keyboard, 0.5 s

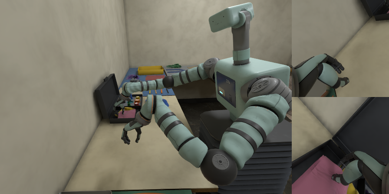R -207 515 973, 12 99 0, -99 12 1, 23, tips 13 22 104, 18 58 105, 3 57 105. L -77 426 546, 0 100 0, 100 0 -1, 22, tips 13 -22 104, 18 -56 105, 3 -57 106. Base. Camera 548, -2 38 93, 100 4 0

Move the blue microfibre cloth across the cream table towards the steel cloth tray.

R> d1 r9 z9 thumb 0 -4 0 index 0 2 0 middle 0 3 0 L> d3 f1 w11 e1 z9 thumb 0 5 1 index 0 -5 0 middle 0 -5 0
